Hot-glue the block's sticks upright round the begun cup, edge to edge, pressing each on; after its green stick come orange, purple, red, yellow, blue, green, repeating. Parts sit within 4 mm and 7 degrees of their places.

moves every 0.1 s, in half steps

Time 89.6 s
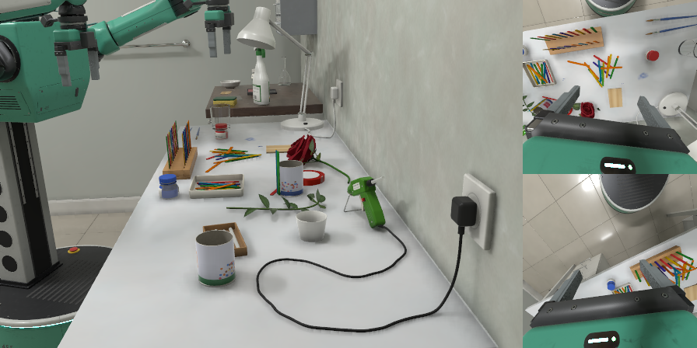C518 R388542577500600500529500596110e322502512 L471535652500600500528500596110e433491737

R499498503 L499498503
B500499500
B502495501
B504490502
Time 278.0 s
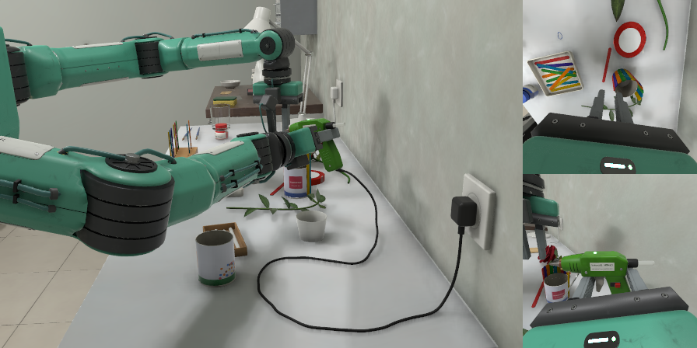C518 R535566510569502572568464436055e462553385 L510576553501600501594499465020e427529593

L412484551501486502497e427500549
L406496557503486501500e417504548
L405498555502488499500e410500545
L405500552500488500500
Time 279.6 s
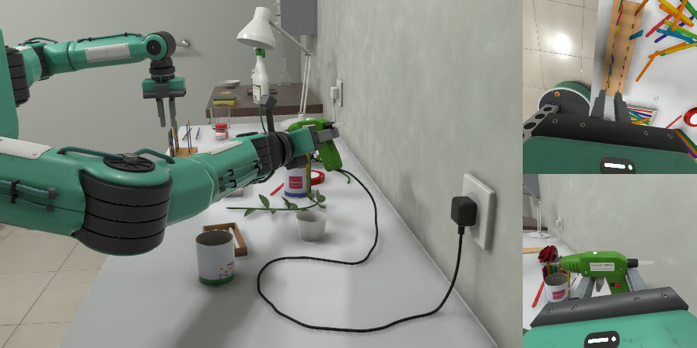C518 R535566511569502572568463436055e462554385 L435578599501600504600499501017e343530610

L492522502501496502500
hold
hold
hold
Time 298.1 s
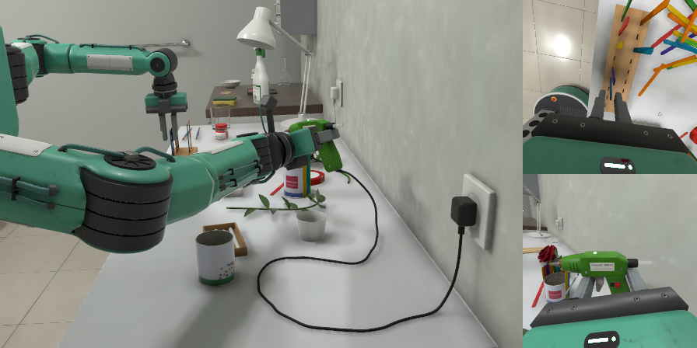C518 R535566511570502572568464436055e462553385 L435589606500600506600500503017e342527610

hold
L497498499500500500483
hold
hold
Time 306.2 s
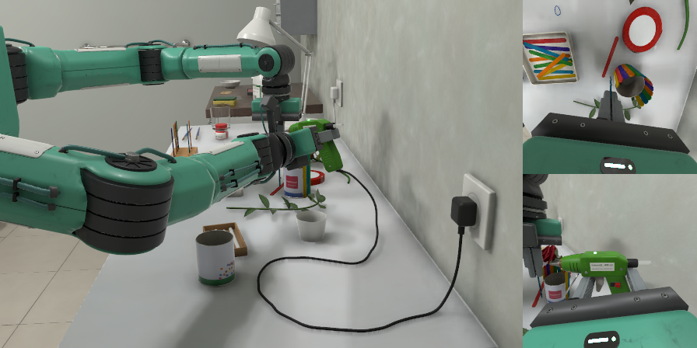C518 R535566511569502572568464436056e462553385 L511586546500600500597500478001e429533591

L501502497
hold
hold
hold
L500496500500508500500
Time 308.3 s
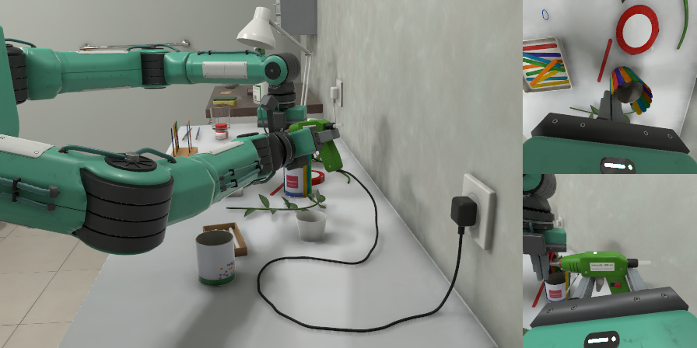C518 R535566511569502572568464436056e462553385 L513590547499600499596500474001e430535590

L499498498500498500529
hold
hold
hold
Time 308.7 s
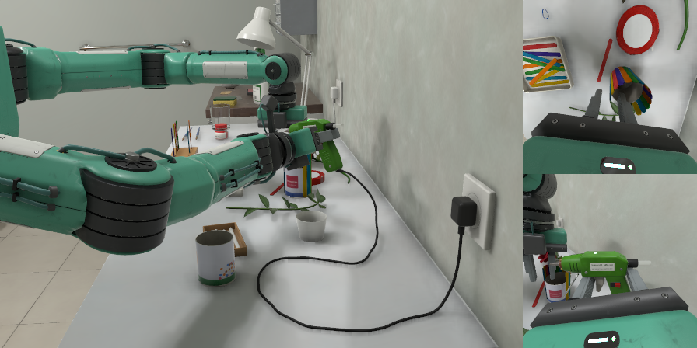C518 R535566511569502572568464436056e462553385 L514591547499600499597500474030e430535590

L497498499
L499504503502498499500
L502514508502496499500
L504532507502496499500e504506495
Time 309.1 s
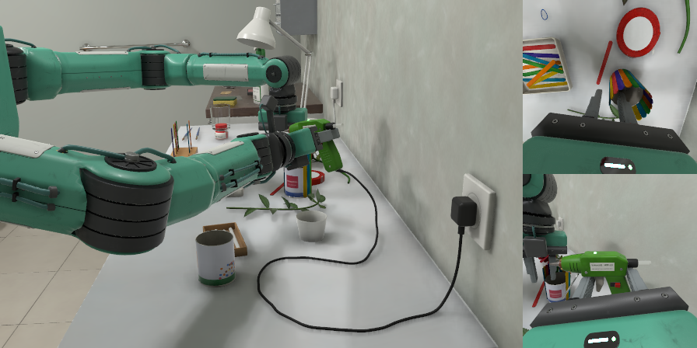C518 R535566511569502572568464436056e462553385 L514593549500600500597500476030e430536590

L502544503
L500536500
L497524499
L497510499
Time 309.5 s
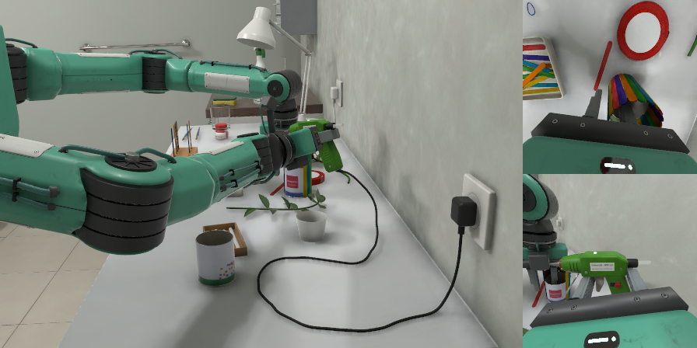C518 R535566511569502572568464436056e462553385 L514601549500600500597500476030e430538589

L499500498499498498500
L499496498
L497496499500500500500
hold
L498496497500500500477
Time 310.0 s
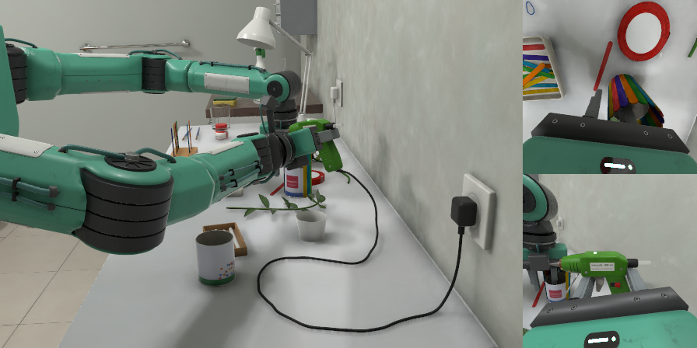C518 R535566511569502572568464436056e462553385 L514601549500600500597500477030e430538590

hold
hold
hold
L498498501500504500500
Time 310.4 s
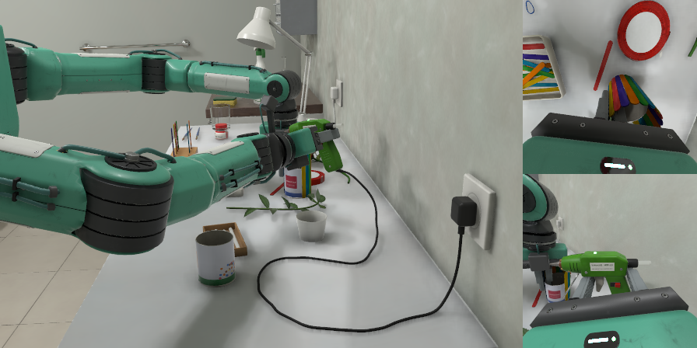C518 R535566511569502572568464436056e462553385 L514601549500600500597500477006e430538590

L498498501500510500500
L498498501502516499500
L498498501502516499500
L497498502500516500500
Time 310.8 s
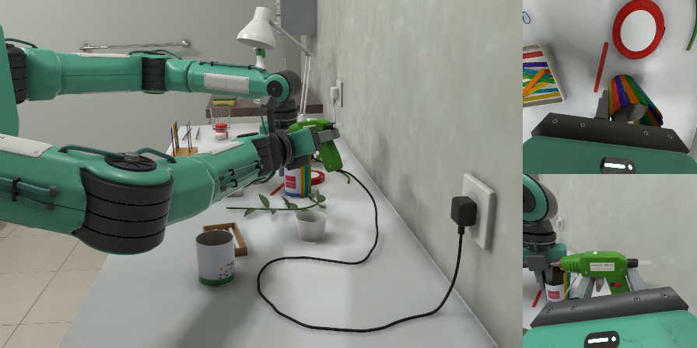C518 R535566511569502572568464436056e462553385 L514601550500600500594500467006e430538590

L498498504500516500500
L498498501500514500500
hold
hold
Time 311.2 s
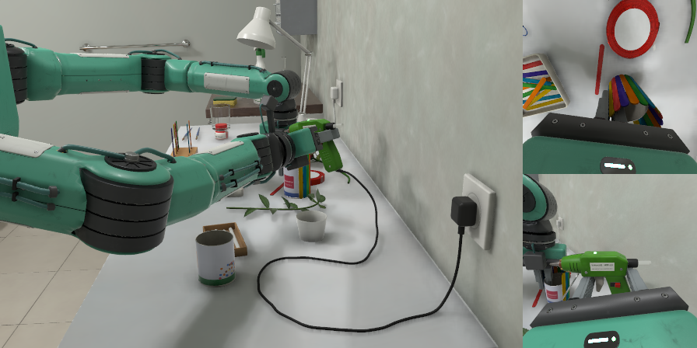C518 R535566511569502572568464436056e462553385 L514601550500600500591500459006e430538590

L497498499500500500514
hold
hold
hold
L498494497
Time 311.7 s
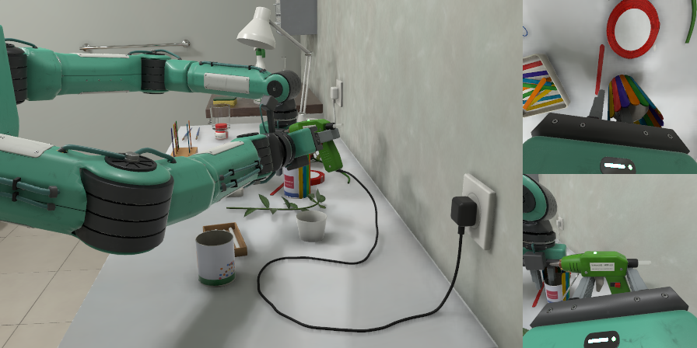C518 R535566511569502572568464436056e462553385 L514601550500600500591500459020e430539590

L498482497
L499466498
L499438498
L497414499e506464499
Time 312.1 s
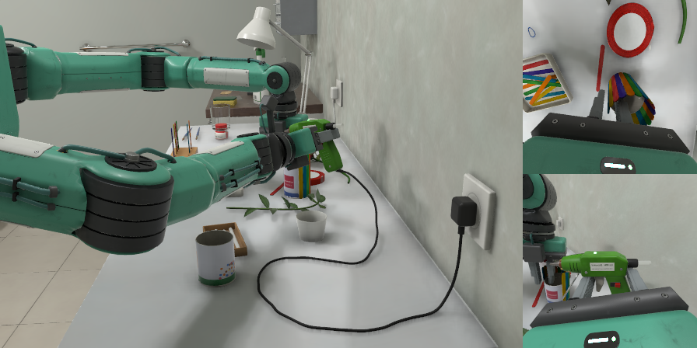C518 R535566511569502572568464436056e462553385 L515594550500600500591500459020e430536590

L491400505502494499500
L481402515502490499497
L458436540502488499500
L436472565501488502500
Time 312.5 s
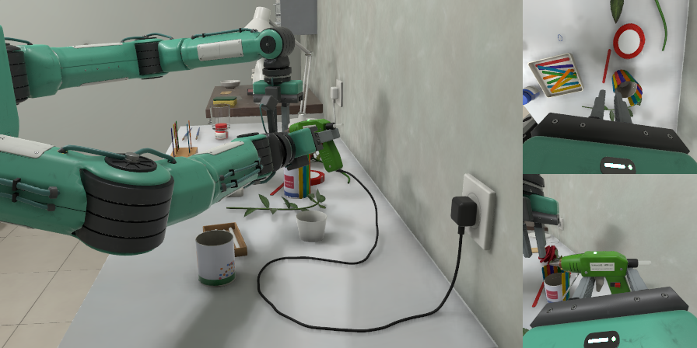C518 R535566510569502572568464436056e462553385 L510575555501600501593499464017e425529594

L423494579501490502500
L423498579500490500500
L422498577502490499500
L424498576503490501500
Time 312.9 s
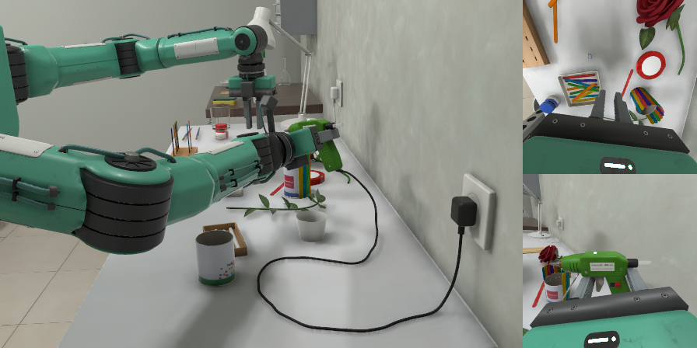C518 R535566511569502572568464436056e462553385 L494575572501600501596499472017e407529605

L422498577501490502500
L424498576501490502500
L423498579503490501500
L425498578502490499500
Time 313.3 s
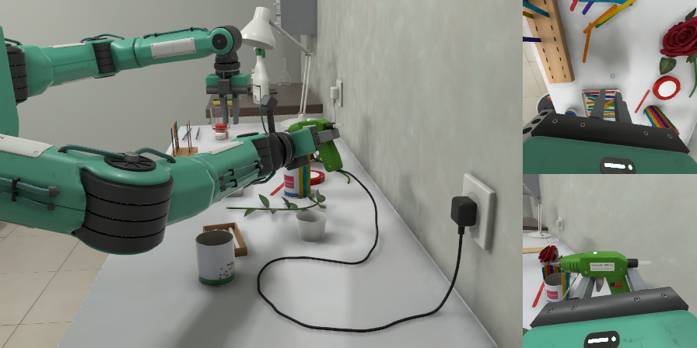C518 R535566511569502572568464436056e462553385 L478575590500600503598500479017e387529611

L424496576500488500500
L424496576501488502500
L422498577503490501500
L423498579502490499500
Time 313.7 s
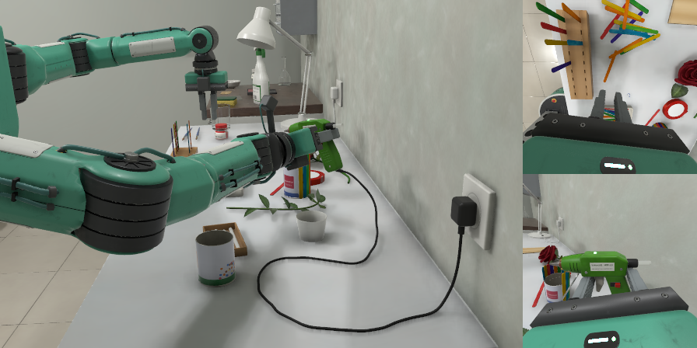C518 R535566511569502572568464436056e462553385 L462575608500600503599500487017e369528613

L424496576502490499500e433498499
L424498576503490501500e436504497
L423498579503490501500
L424498576500490500500
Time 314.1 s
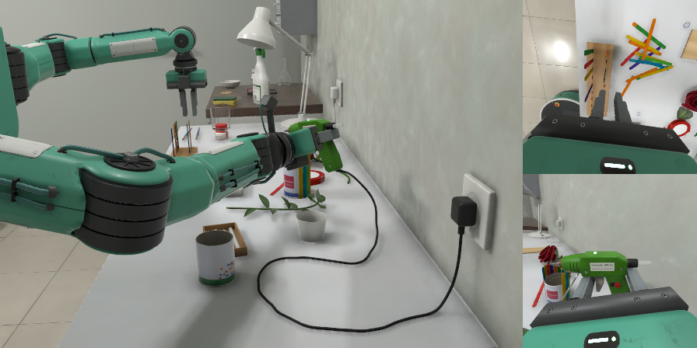C518 R535566511569502572568464436056e462553385 L446575626500600504600500495017e353528612

L430504570500490500500
L440512560503490501500
L464522534503492501500
L485524511
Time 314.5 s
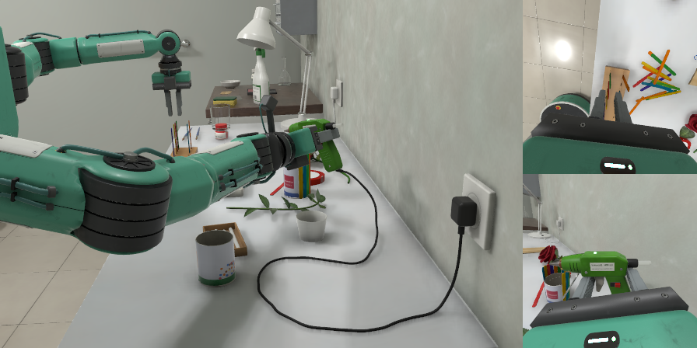C518 R535566511569502572568464436056e462553385 L434577638500600505600500502017e344526610

L497514499
L499502498
L499498498
hold
hold
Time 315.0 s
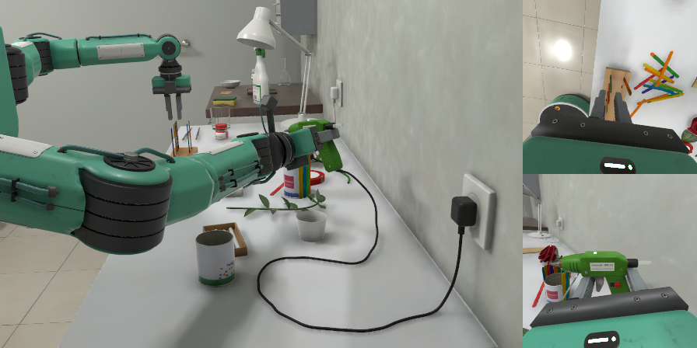C518 R535566511569502572568464436056e462553385 L434581639500600505600500502017e344526610

L499514498
L500528496502498499500
L500534496
L499532498e506508503
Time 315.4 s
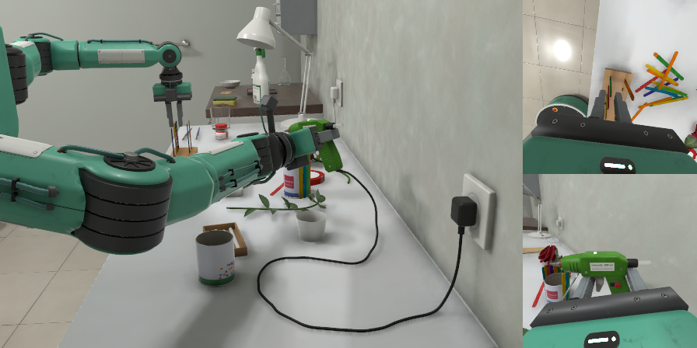C518 R535566511569502572568464436056e462553385 L434587638500600506600500503017e344526610

L499518498
L499504498
hold
L498496497500500500483
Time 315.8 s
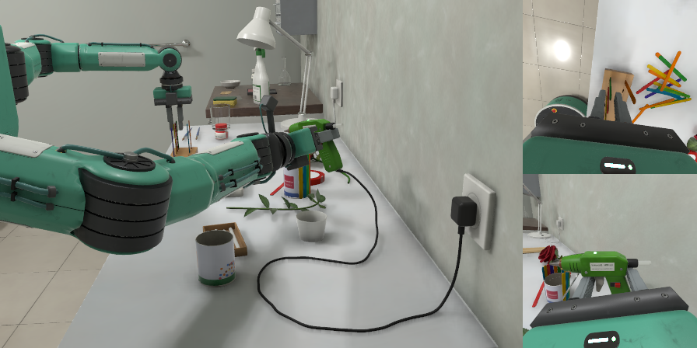C518 R535566511569502572568464436056e462553385 L434589638500600506600500503014e344527610

hold
hold
hold
L497496499
L498492501497500499500
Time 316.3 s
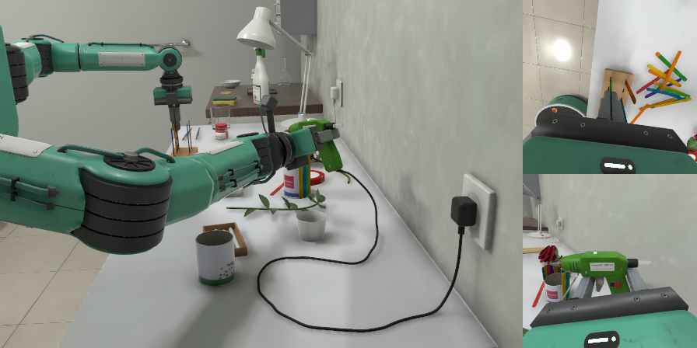C518 R535566511569502572568464436056e462553385 L434589638500600505600500503001e344527610

L498484504493500500500
L497464502
L499440498
L498416497500502500500
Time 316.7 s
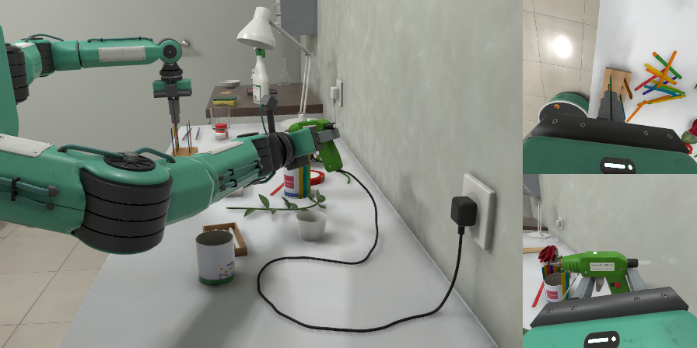C518 R535566511569502572568464436056e462553385 L434582639500600502600500503001e344527610

L498398497
L499392498500506500500
L502394492500512500500e529506506
L518416467500514500500
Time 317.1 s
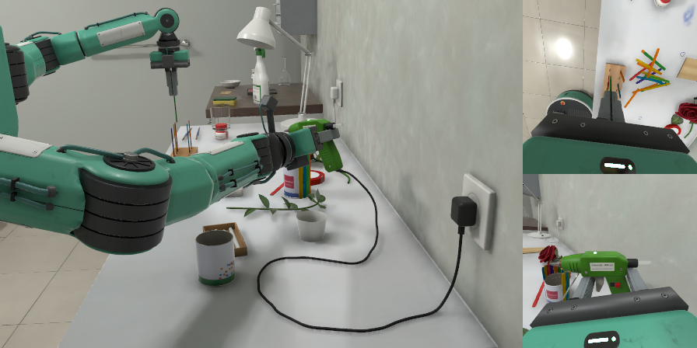C518 R535566510569502572568464436056e462553385 L434559638500600502600500498001e347527611

L538442439500514500500
L552468417500514500500
L557486410500512500500
L556494408500512500500
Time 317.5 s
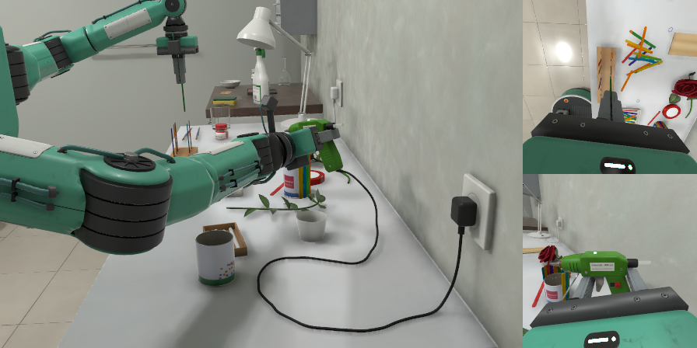C518 R535566510569502572568464436056e462553385 L445551623500600502599500488001e356527612

L557496407498512501500
L557494407498512501500
L558494409499512498500
L556494408499512498500
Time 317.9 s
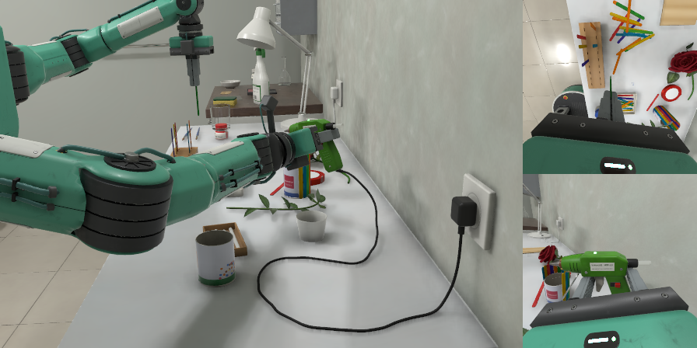C518 R535566511569502572568464436056e462553385 L457551603500600502598500479001e370527613

L557494407500512500500
L557494407500512500500e582498490
L557494407500512500500e582494485
L556494408497512499500e584492482
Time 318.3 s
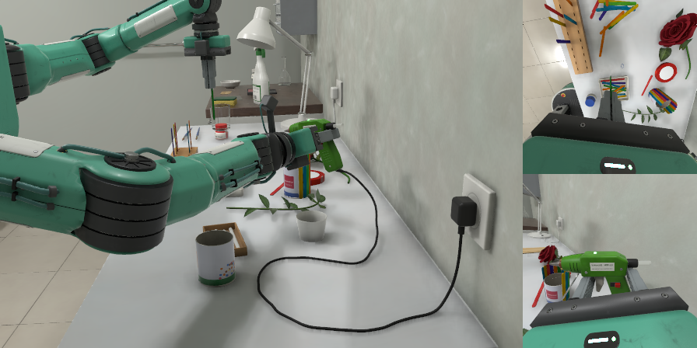C518 R535566511569502572568464436055e462553385 L468550585500600502596500471001e387526611

L556494408497512499500
L557494410500512500500
L558494409500512500500
L558494409499512498500
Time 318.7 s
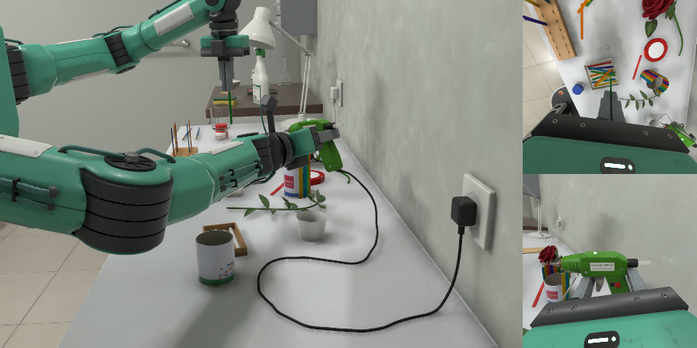C518 R535566511569502572568464436055e462553385 L483549562500600501592501461001e406525605

L556494408499512498500
L556494408500512500500e581484456
L556494408500512500500e576472452
R496496498 L556494408499512498500e576470444
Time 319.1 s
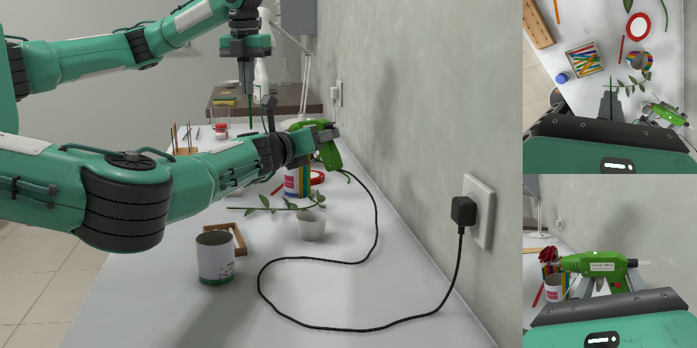C518 R535566511569502572568464436055e462553385 L495549542500600501588500453001e424522595

L555494411499512498500e569472444
L551492424499510498500e560472447
L544494440500508500500
L534496459500508500500
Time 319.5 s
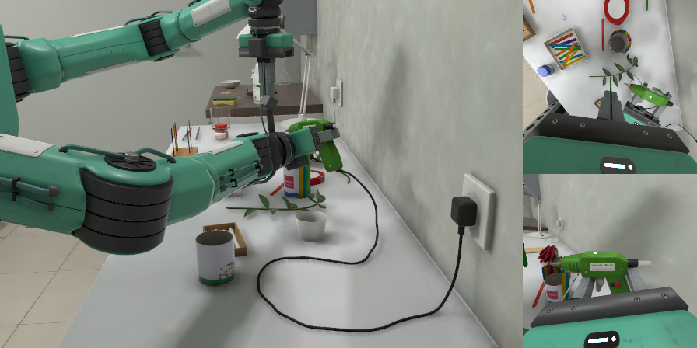C518 R535566510569502572568464436055e462553385 L507548526500600500584500446001e437516583

L524498474
L512498489
hold
hold
